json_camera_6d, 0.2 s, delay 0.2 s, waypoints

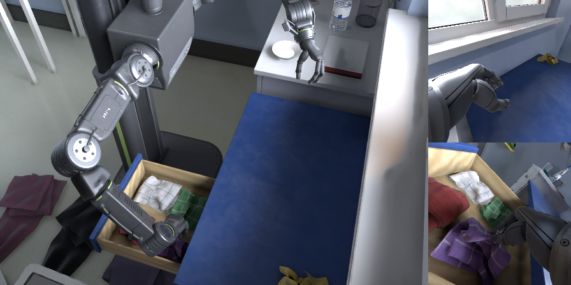R -123 276 1278, 5 60 80, 32 -77 55, 0, tips 12 32 106, 21 40 105, 4 43 106, -10 36 101, -24 40 92. L 282 -200 1305, -28 90 33, -80 -41 44, 29, tips 13 -18 105, 18 -60 105, 3 -60 105, -11 -60 102, -23 -62 92. Base. Camera 1217, -3 -64 -77
{"right": {"position": [-0.123, 0.276, 1.278], "rotation": [-0.946, -0.230, 0.227, 0.320, -0.769, 0.554], "gripper": 0.000, "thumb": [0.012, 0.032, 0.106], "index": [0.021, 0.040, 0.105], "middle": [0.004, 0.043, 0.106], "ring": [-0.010, 0.036, 0.101], "little": [-0.024, 0.040, 0.092]}, "left": {"position": [0.282, -0.200, 1.305], "rotation": [-0.530, 0.135, -0.837, -0.799, -0.411, 0.439], "gripper": 0.029, "thumb": [0.013, -0.018, 0.105], "index": [0.018, -0.060, 0.105], "middle": [0.003, -0.060, 0.105], "ring": [-0.011, -0.060, 0.102], "little": [-0.023, -0.062, 0.092]}, "base": [0.000, 0.000, 0.000]}

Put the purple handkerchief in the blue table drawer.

{"right": {"position": [-0.112, 0.270, 1.313], "rotation": [-0.946, -0.230, 0.227, 0.320, -0.759, 0.567], "gripper": 0.000, "thumb": [0.015, 0.059, 0.094], "index": [0.017, 0.030, 0.100], "middle": [0.004, 0.034, 0.102], "ring": [-0.010, 0.036, 0.101], "little": [-0.023, 0.040, 0.092]}, "left": {"position": [0.283, -0.201, 1.306], "rotation": [-0.530, 0.134, -0.838, -0.799, -0.410, 0.440], "gripper": 0.031, "thumb": [0.013, -0.018, 0.105], "index": [0.018, -0.060, 0.105], "middle": [0.003, -0.061, 0.105], "ring": [-0.010, -0.060, 0.102], "little": [-0.023, -0.062, 0.091]}, "base": [0.000, 0.000, 0.000]}
